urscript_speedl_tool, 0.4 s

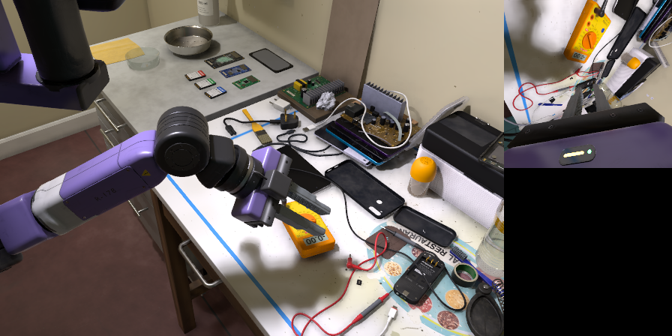R 103 550 497, 76 64 4, 31 -41 86, 25. Camera 667, 0 66 75, 100 1 0

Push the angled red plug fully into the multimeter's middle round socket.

speedl(in_tool([-0.018, -0.021, 0.128, 0.31, 0.57, -0.25]), a=5)
rq_move(209)
